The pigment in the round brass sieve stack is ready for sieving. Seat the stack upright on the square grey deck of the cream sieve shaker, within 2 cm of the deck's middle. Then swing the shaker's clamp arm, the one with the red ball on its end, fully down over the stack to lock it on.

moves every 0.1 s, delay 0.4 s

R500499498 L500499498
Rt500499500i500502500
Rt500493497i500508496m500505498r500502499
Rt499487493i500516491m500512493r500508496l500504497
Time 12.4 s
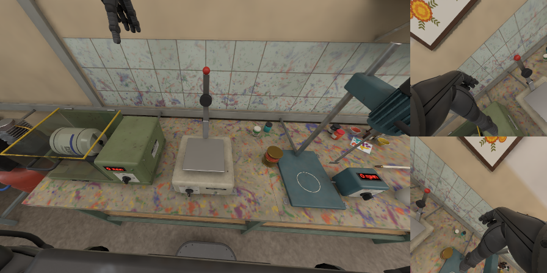C548 R565495332500600500505500600080t513490603i518589604m503590605r489590602l476588586e593486248 L457517346500600500495500400081t513510603i518411604m503410605r489410602l476412586e408492267

Rt500483489i500517489m500514491r500512493l499510493 L500500499
R500500499t499486489i500516488m500513490r500518487l498515486
Rt499491492m500511492l498513488
Rm500507494r500509492
Rt501498498i500502497
Rl499503496
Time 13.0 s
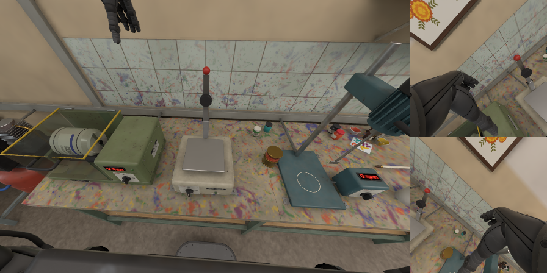C548 R565495332500600500505500600080t512475595i518602598m503602598r489599597l476593583e593486248 L457517346500600500495500400081t513510603i518411604m503410605r489410602l476412586e408492267

R501506496502499501500l499503496
R503515493505498502500r500500501
R507530488509496503500
R510544483513494505500
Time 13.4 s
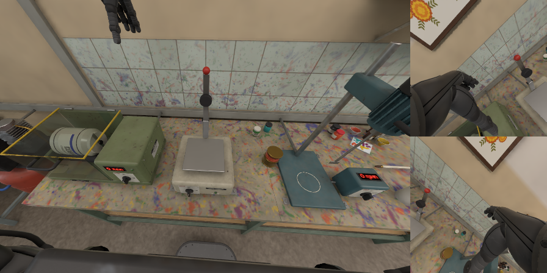C548 R565495333500600500505500600080t512469589i518610590m503610591r489611588l475602574e593486248 L457517347500600500495500400081t513510603i518411604m503410605r489410602l476412586e408492267

R513557480515492506500t500501501m500500501
R513564480515492507500t500501500r500499500
R513568481515491507500t500502501i500499501
R511570484514492507500t500500501m500499500r500499501l500502498
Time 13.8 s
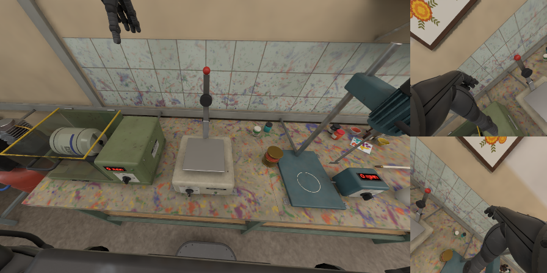C548 R566501331498600506503494600080t513469589i518610590m503610591r489611588l475603573e602491242 L457517346500600500495500400081t513510603i518411604m503410605r489410602l476412586e408492267

R510571486513492506500t500500501m500499501
R510571488512493506500m500499501l500501499
R509571491510494505500
R509571494509495505500i500499501m500499501r500499500e515645520
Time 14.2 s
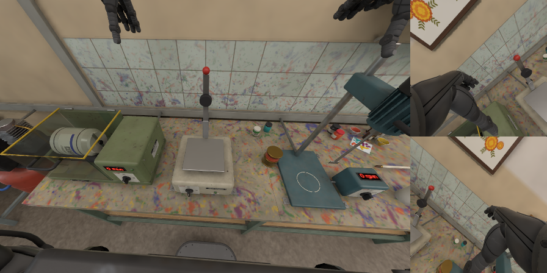C548 R571521326490597522496477597080t513470590i518609590m503610592r489610588l475603573e619510234 L457517347500600500495500400081t513510603i518411604m503410605r489410602l476412586e408492267

R509571498507497504500t500501500m500499500e495643519
R511571500505499503500t500500499m500499501r500499501
R513571503503501501500t500501501
R513571505501502500500t500500501i500499500l500499501
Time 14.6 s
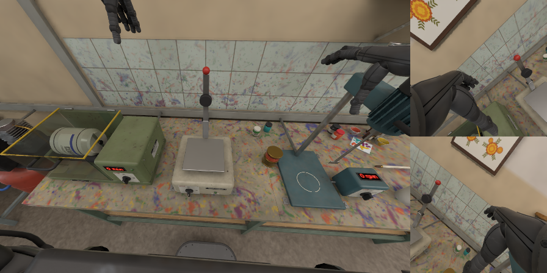C548 R574543323481592534491464593080t513470591i518609591m503609593r489610589l475604571e631547236 L457517347500600500495500400081t513510603i518411604m503410605r489410602l476412586e408492267

R514571508499504499500t500501501m500499500 L498499497
R514571511498506499500i500499501m500499500r500499500
R514570516496507498500t500502501m500498501
R513568520494508497500t500506504i500497502m500497501r500499501l500500501
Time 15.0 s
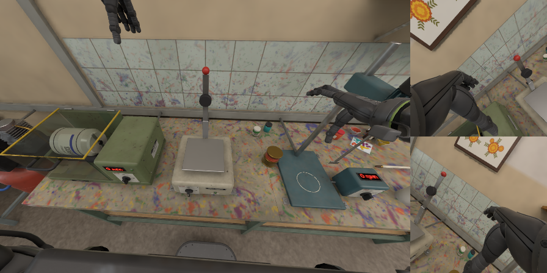C548 R577565324477589540490457590080t513471591i518608592m503608593r489609590l475604571e624583235 L457517347500600500495500400081t513510603i518411604m503410605r489410602l476412586e407492267

R512567524492510496500t500502502i500499501m500499501
R511565527490512495500t500499499l500501500
R511563530488513495500t500499499i500499500l501500500
R511561533486514495500t500498498i500499500r500499500l501500500
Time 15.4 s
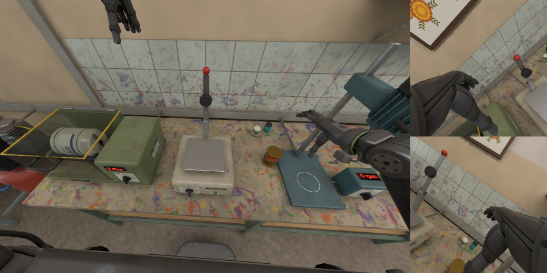C548 R582587329480590539495459591080t513472592i518607593m503607594r489607590l475603572e617595230 L457517347500600500495500400081t513510603i518411604m503410605r489410602l476412586e408492267

R511558536484515495500t500501500i500499501m500499500
R511555539483516495500t500505504i500497503m500498501l500499501
R510550539482515495500t500501501i500501500m500499500
R509544538482515495500t500508505i500496502m500497502r500500501
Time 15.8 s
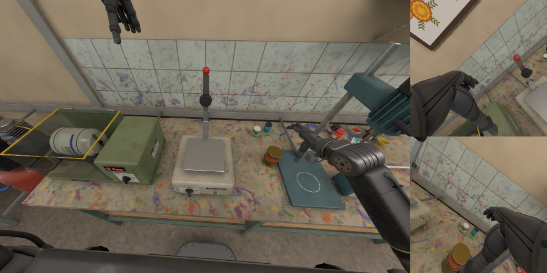C548 R586608338488594531505469595080t513473593i518605594m503606595r490607591l475603573e613600236 L457517347500600500495500400081t513510603i518411604m503410605r489410602l476412586e408492267

R507535532484512496500t500497498i500501499m500501500
R505525524488510497500t500498499i500501499
R504515515492507498500
Rt500498499
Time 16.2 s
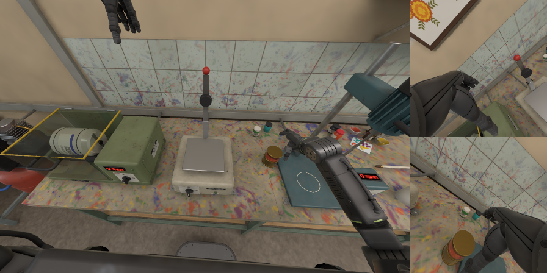C548 R589626349496599514519487597080t513475595i518604595m503605595r490606591l475602574e606605252 L457517346500600500495500400081t513510603i518411604m503410605r489410602l476412586e408492267

hold
R501500500
hold
hold
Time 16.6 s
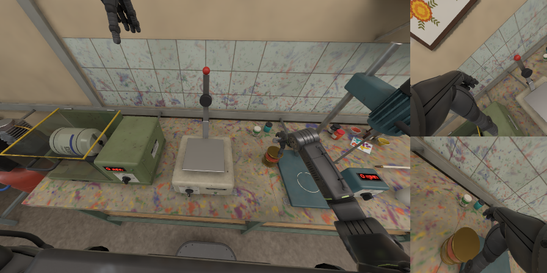C548 R591634356500600501529499596080t513474594i518604594m503606595r490606592l475602574e601606261 L457517346500600500495500400081t513510603i518411604m503410605r489410602l476412586e408492266

hold
hold
hold
R500498498
hold
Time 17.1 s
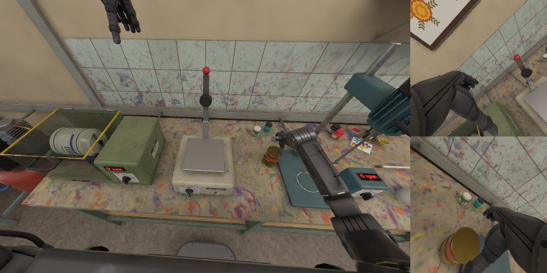C548 R591635357500600500530500595080t513474594i518605594m503606595r490606592l475602574e600605262 L457517346500600500495500400081t513510603i518411604m503410605r489410602l476412586e408492267

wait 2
R501509499t500501501r500498501l501498502
R501519499t500506504i500497502m500498501r500494504l501495505
R502530498t500502502i500498502m500498502r500496502l500500501
R502535498t500506504i500493505m500492506r500494504l501497503
R501534498t500508505i500493505m500494505r500497502l501497503
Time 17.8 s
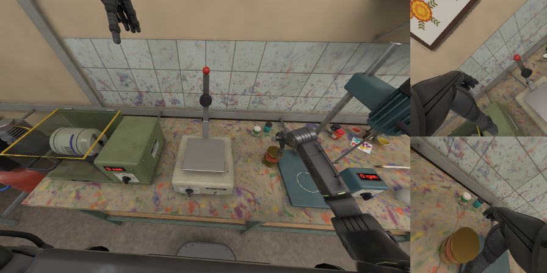C548 R591635357500600500530500595080t513474594i518605594m503606595r490606592l475602574e600606262 L457517346500600500495500400081t513510603i518411604m503410605r489410602l476412586e408492267

R500528499t500510504i500495502m500497500r500496503l501495504
R499518499t500497498i500498501m500497501r500498501l500499501
Rt500498499i500497502m500496503r500496503l500496503
Rt500498499i500498502m500497503r500497502
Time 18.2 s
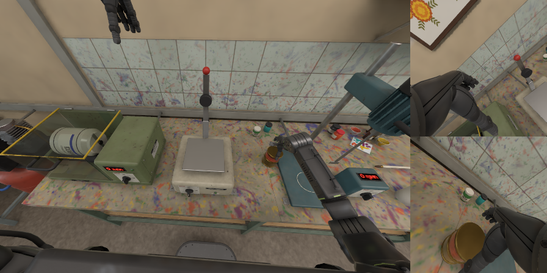C548 R592645357500600500530500595080t512480598i518599598m503600600r490600597l476598578e599608260 L457517346500600500495500400081t513510603i518411604m503410605r489410602l476412586e408492267

Rt500502501i500496502m500496503r500495503l500495504
Rt500503502i500495503m500494503r500494503l500495504
Rt500503502r500494502
Rt500504502i500496502m500494502r500495501l500495503
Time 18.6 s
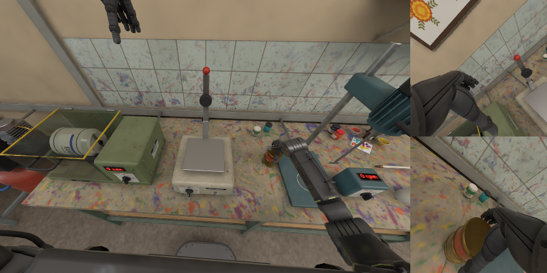C548 R592650357500600500530500595080t512481599i517595601m503596602r490596599l477593582e597609259 L457517346500600500495500400081t513510603i518411604m503410605r489410602l476412586e408492267

Rt500506503i500495502m500495501r500495500l500496503
Rm500495500r500494500
Rt500505502m500495500r500494500
Rt500501500i500502499m500495500r500494500l500496502
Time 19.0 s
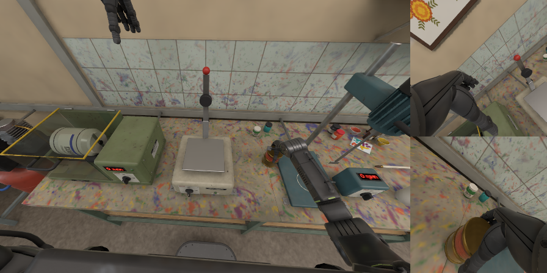C548 R592650357500600500530500595080t512485601i517591603m503590605r490589602l476588586e597609259 L457517346500600500495500400081t513510603i518411604m503410605r489410602l476412586e408492267

Rm500495500r500494500l500495502
Rt500503501i501500500m500499500r499500500l500499501
Rt501519504i500491503m500495501
Rt501536503i500482504m500491500r500503500
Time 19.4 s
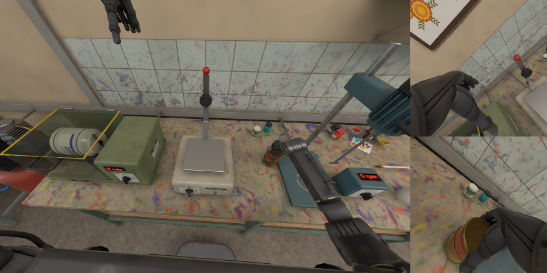C548 R592650357500600500530500595080t512489603i517589604m503584605r490582602l477583588e597609259 L457517346500600500495500400081t513510603i518411604m503410605r489410602l476412586e408492267

Rt502544500i499478504m500486500
Ri499478503m500485499
Rt501542498i499474503m500480498r500495500l500498501
Rm500479498
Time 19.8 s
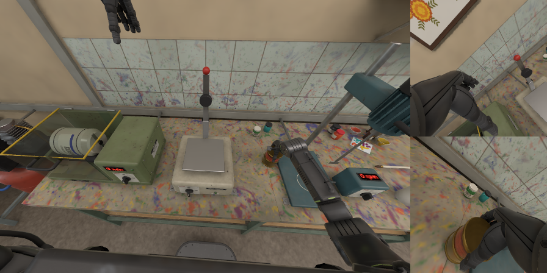C548 R592649357500600500530500595079t513494604i518588605m503584605r489582602l477580590e597609260 L457517346500600500495500400081t513510603i518411604m503410605r489410602l476412586e408492267

hold
Rt501542498r500493501
hold
R501499499
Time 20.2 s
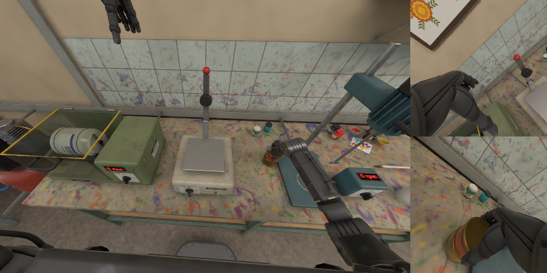C548 R592649357500600500530500595075t513497605i518585605m503583605r489579602l477579590e597609260 L457517346500600500495500400081t513510603i518411604m503410605r489410602l476412586e408492267

R500493499
R500485499
R500474499
R500467498
R500467498t499543498r501495500
R500473499
R499482499
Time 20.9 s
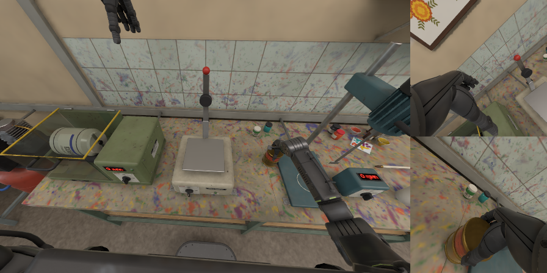C548 R592646356500600500530500595074t513496605i518584605m503583605r489578602l477579590e598608259 L457517346500600500495500400081t513510603i518411604m503410605r489410602l476412586e408492266

hold
hold
R500497499
hold
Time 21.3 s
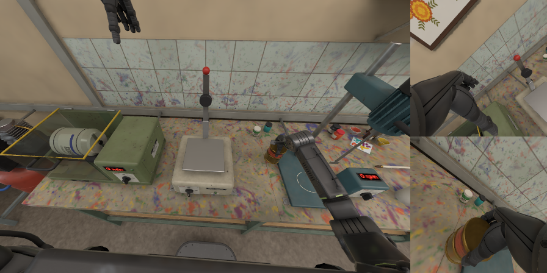C548 R592638356500600500530500595074t512496605i518584605m503583605r489579602l477579590e600606261 L457517346500600500495500400081t513510603i518411604m503410605r489410602l476412586e408492267

hold
R492493498500496500500
R482487497500492500500
R469477496500485500500e506492505
R459470495500481500500e515482508
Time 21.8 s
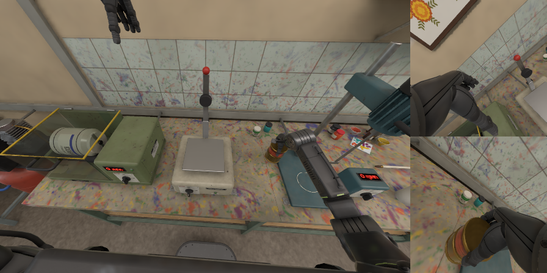C548 R592637356500600500530500595074t512496605i518584605m503583605r489579602l477579590e600606261 L457517346500600500495500400081t513510603i518411604m503410605r489410602l476412586e408492266

R452465494500477500500e523471513
R448464492500475500500e525465517
R446463491500474500500e522461520
R446463491500474501500e518460523
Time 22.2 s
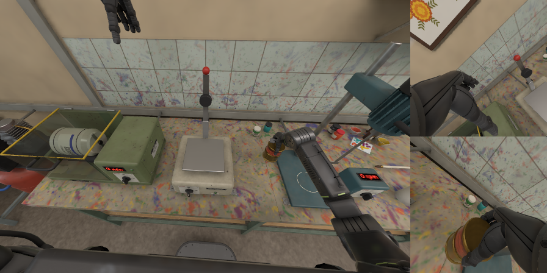C548 R584632356500600500518500598074t512496605i518584605m503583605r489579602l477579590e602604262 L457517346500600500495500400081t513510603i518411604m503410605r489410602l476412586e408492266

R446462491500474501500e513459526
R446463491499474501500e508460528
R445465492499474501500e501466529
R443469492499474501500e494472530
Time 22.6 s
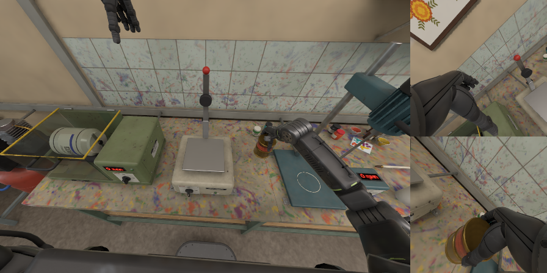C548 R568621354501600501491499600074t512496605i518584605m503583605r489579602l477579590e609593267 L457517346500600500495500400081t513510603i518411604m503410605r489410602l476412586e408492266

R441476492500474501500t500542498i499477502m501480498e488478530
R439482491500474500500e481487530
R437489491500474500500e475495530
R435493491500474501500
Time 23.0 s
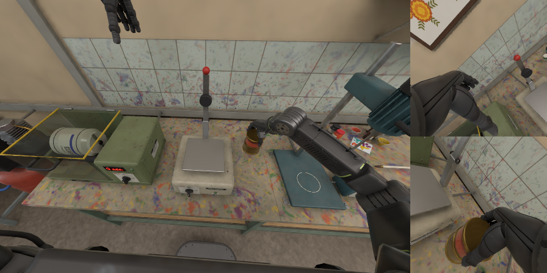C548 R551611352500600500464500593074t512496605i518584605m503583605r489579602l477579590e610582276 L457517346500600500495500400081t513510603i518411604m503410605r489410602l476412586e408492266

R434496491500474501500
R435497491500474501500
R435498491500474500500
R437499491500475500500
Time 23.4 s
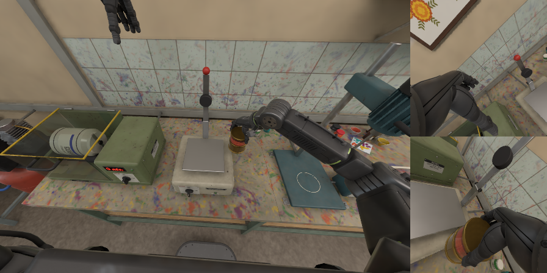C548 R532607349501600500439501579074t512496605i517583605m503583605r489579602l477579590e603579285 L457517346500600500495500400081t513510603i518411604m503410605r489410602l476412586e408492266

R444506492501478500500
R455513493501482501500
R470517495
R485519496500494501500t500531501i500484503m500485500r500496500
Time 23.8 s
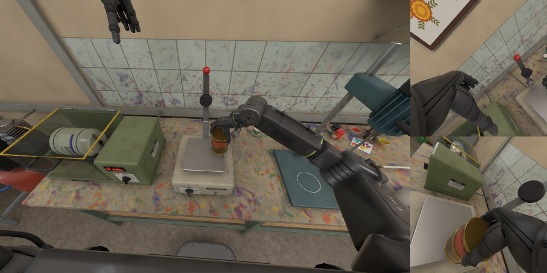C548 R512607347501600499420501559074t511496605i517583605m503583605r489579602l477579590e591581294 L457517346500600500495500400081t513510603i518411604m503410605r489410602l476412586e408492266

R494514497t500510501i500495501m500495500r500499500
R499509498t500499500i500499500m500501500r500501500
Rt500499499i500499500m500501500r500501500l500501499
Rt500499499i500501500m500502500r500502500l500502499
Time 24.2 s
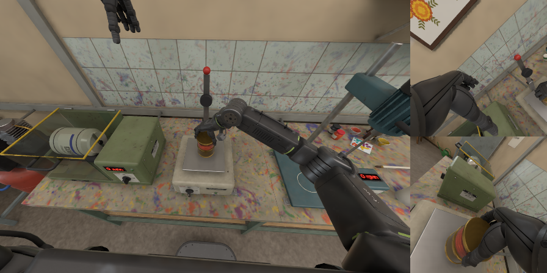C548 R500612345500600500411500546074t512496605i518584605m503583605r489579602l477579590e583583297 L457517346500600500495500400081t513510603i518411604m503410605r489410602l476412586e408492266

Rt500500499i500502500m500502500r500503500l500503499
Rt500494498i500506498m500507499r500508500l500506497
Rt504486493i500512493m500513495r500515497l500511494
Rt500487494i500514492r500515495l499514491
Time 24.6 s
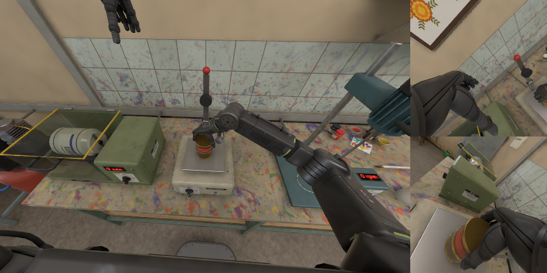C548 R499614345500600500411500545080t512493603i518586605m503584606r489580602l477578591e582584297 L457517346500600500495500400081t513510603i518411604m503410605r489410602l476412586e408492266

Rt499493497i500508495l499513492
Rt499499500i500501499
Rt502502502
R501499498t502502501
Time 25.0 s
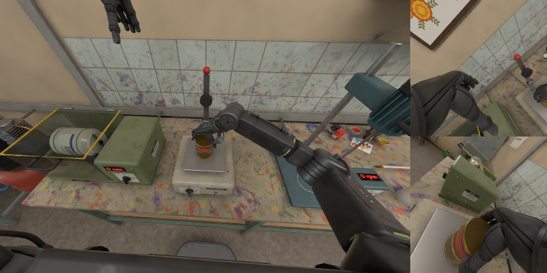C548 R499614345500600500411500545080t514482599i518597600m503595602r489594600l478586587e582584296 L457517346500600500495500400081t513510603i518411604m503410605r489410602l476412586e408492266

Rt500501500i500499501
Rt499500500
hold
R501500499
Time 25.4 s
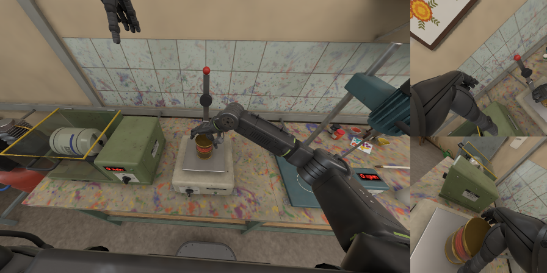C548 R499614345500600500411500545080t514482599i518598599m503598601r489598597l476595581e582584297 L457517346500600500495500400081t513510603i518411604m503410605r489410602l476412586e408492266

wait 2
R501497499
R501494499
R501488499
R501481499t500502501i500498501r500498501l500499501
R502468500500500502500t500506502i500495502m500498501e503483507
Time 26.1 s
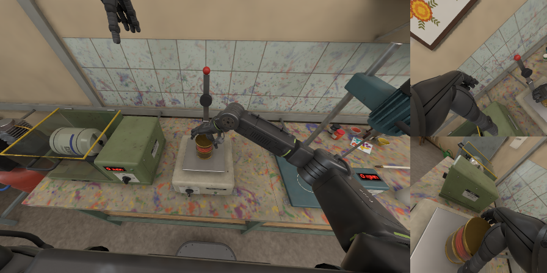C548 R500614345500600500411500545080t513481599i518597600m503598601r489598597l476595581e583584296 L457517346500600500495500400081t513510603i518411604m503410605r489410602l476412586e408492266

R504454502500501505500t500502501i500496502r500499501l500495504e509471509
R507442506499503510500t500504502i500495503m500495503r500496503e513468507
R511435509498504514500t500504503m500493504r500494504l500494504
R513431511497504517500t500507504i500495503m500495503r500495503l500495503
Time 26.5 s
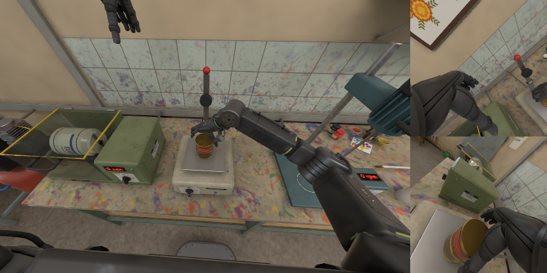C548 R500609345500600500411500545080t513483600i518596601m503598601r489597598l476594581e583582297 L457517346500600500495500400081t513510603i518411604m503410605r489410602l476412586e408492266

R514429512497504519500t500504502i500494502m500493502r500493502l500495503
R514429512497505520500t500505502i500494502r500494501l500498501
R514429513497505520500t500505501i500494501m500493500r500493500l500497502
R514431516497505520500t500508501i500498500l500494503
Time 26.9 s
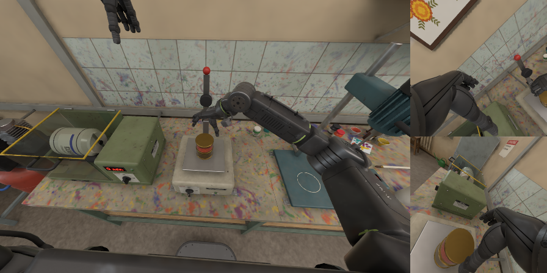C548 R502590348487599499413489549080t513488603i518591604m503591605r489592602l476588586e587573299 L457517346500600500495500400081t513510603i518411604m503410605r489410602l476412586e408492266

R514433521497505521500t500509500i500497499m500493500r500494500l500495503
R513438530497506521500t500504500i500496498r500495500l501493503
R512444539497506522500t500504500m500495500r500495500
R511453546497506521500t500505500i500495499m500495500r500495500l500495502
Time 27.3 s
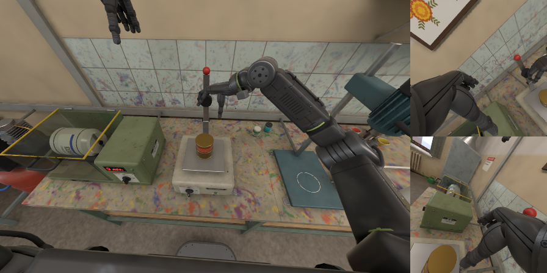C548 R505568352466594496420473553074t513495605i517580607m503584605r489584602l476584588e589568300 L457517346500600500495500400081t513510603i518411604m503410605r489410602l476412586e408492266

R509463549498505519500i500496500m500495500r500495500
R506474543499504515500t500504500m500495500r500495500
R504484533499503511500t500503500i500498500m500499500l500499500
R502491520t500517499i500491500m500496500
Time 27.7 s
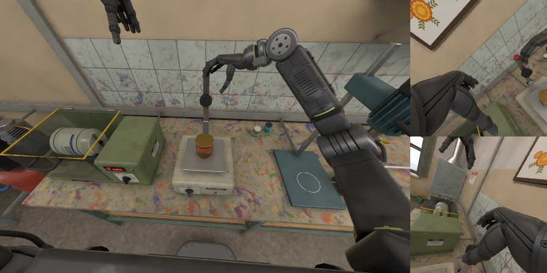C548 R508549364445584495431458559062t513502605i517575605m503578605r489577602l477576591e585564303 L457517346500600500495500400081t513510603i518411604m503410605r489410602l476412586e408492266

R501496509500502503500t500504500i500498500m500499500
Rt501516498i500492499m500493499
Rt500492500i500504500m500499500
hold
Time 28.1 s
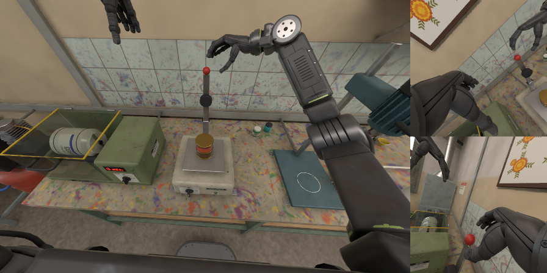C548 R510542375434575495439451562051t513509605i517570605m503574605r489572602l477573592e578560305 L457517346500600500495500400081t513510603i518411604m503410605r489410602l476412586e408492266

hold
R500500499
R497503499t500502500i500498500m500498500r500497500l500497500
R492508498
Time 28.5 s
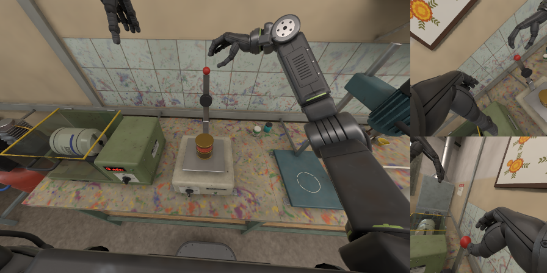C548 R510542377433574496440450563045t513512604i517569605m503570605r489572602l477574592e577560306 L457517346500600500495500400081t513510603i518411604m503410605r489410602l476412586e408492266

R487514497t500505500i500495500m500495500r500495500l500496500
R483519497t500502500i500499500m500499500r500496500l500496500e496511499
R482520497t500507500i500497500m500498500r500494500l500495500e495510500
R483519497t500504500i500496500m500496500r500496500
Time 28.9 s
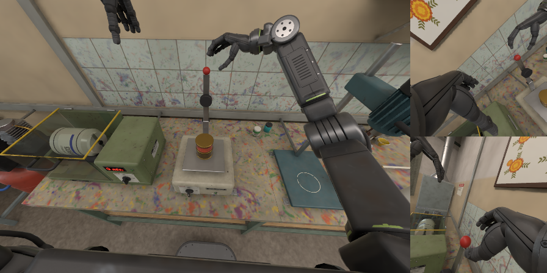C548 R509543377433574496441450563048t513509604i517569605m503570605r489570602l477571592e577560306 L457517346500600500495500400081t513510603i518411604m503410605r489410602l476412586e408492266

R487514497t500502500i500498500m500499500
Rt500507499i500495499m500497499
Rt499500500i500499500m500499500
Rt500505500i500497500m500498500
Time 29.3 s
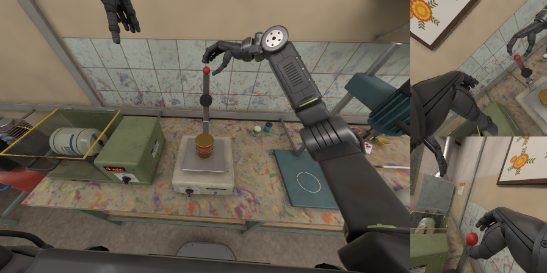C548 R503549376433575496441450563039t513514605i517566605m503567605r489564602l477566592e576564306 L457517346500600500495500400081t513510603i518411604m503410605r489410602l476412586e408492266

Rt500500501r500498500l500498500
Rt500504500i500495500m500495500r500495500l500495500
Rt500504500i500495500
Rt500505500i500495500m500495500r500495500l500495500
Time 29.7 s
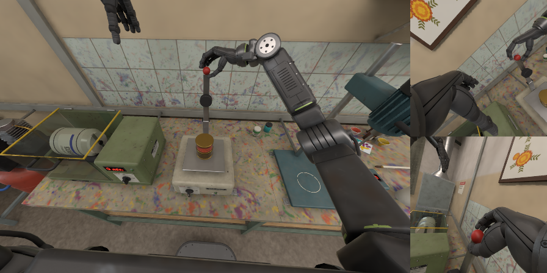C548 R501551376433575496440450563032t513518605i517562605m503564605r489563602l477565592e575565306 L457517346500600500495500400081t513510603i518411604m503410605r489410602l476412586e408492266

Ri500496500m500495500r500496500l500496500
Rt500501500i501500500m500501500r500495500l500495500
Rt500505498i500498499m500500499
Rt500509497i500496498m500500499
R500499493501500501500t500506498i500498499
R499499485503499501500i500498500r500499500l500498500
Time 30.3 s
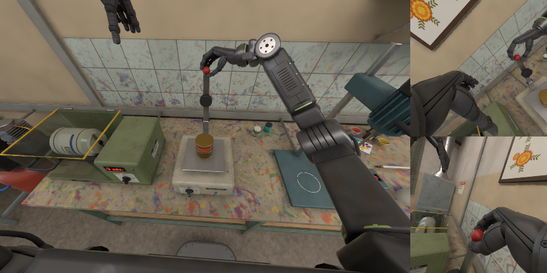C548 R501551376433575496440450563023t513521605i517556605m503557605r490557602l476559592e575565306 L457517346500600500495500400081t513510603i518411604m503410605r489410602l476412586e408492266

R499499472506498501500t501505499
R499501457509497501500i500497500m500497500
R498505444511496501500i500499500r500499500
R498511435513495502500t500502500i500498500m500495499r500498499
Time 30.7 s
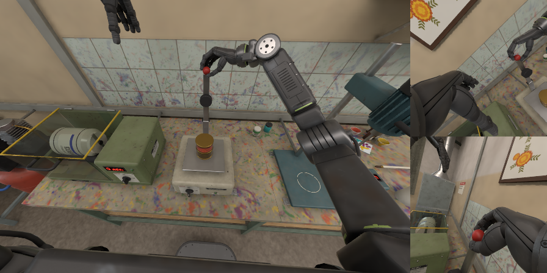C548 R501551375433574497441449562020t512524604i518556605m503559605r490554602l476555592e576566305 L457517346500600500495500400081t513510603i518411604m503410605r489410602l476412586e408492266

R497519432514495503500t500503499i500498499e534534470
R497526432514495503500t500504499i500497499m500494498r500497499
R498533434513495504500t500505499i500497499r500498500
R498539437513495504500t500505499i499496499m500494498
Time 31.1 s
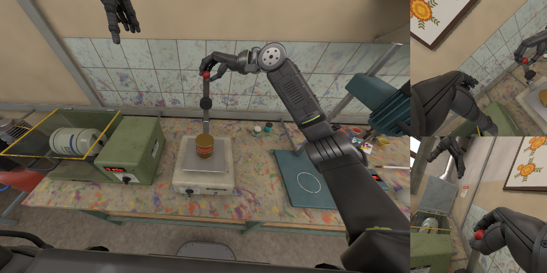C548 R500552361432573503440442554017t513527603i518554605m503560605r489554602l476554592e585574299 L457517346500600500495500400081t513510603i518411604m503410605r489410602l476412586e408492266

R498545441513496505500
R499551446513496506500t500504499i499495499m501492498l500499500
R499555452512497506500i500495499r500499500
R500558459511497507500t500502500i500496499l501498500
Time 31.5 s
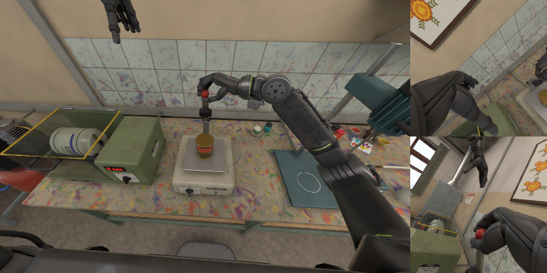C548 R499561341429570512440432542013t513530603i518553604m503559605r489552602l476554592e595585289 L457517346500600500495500400081t513510603i518411604m503410605r489410602l476412586e408492266

R501558467510498506500t500500501i500498500m500497499
R502557474509498506500t499498501i500501500
R502554481508499506500t500498500m500498499r501499500
R502549487507499506500t500498500i500501500m500499499
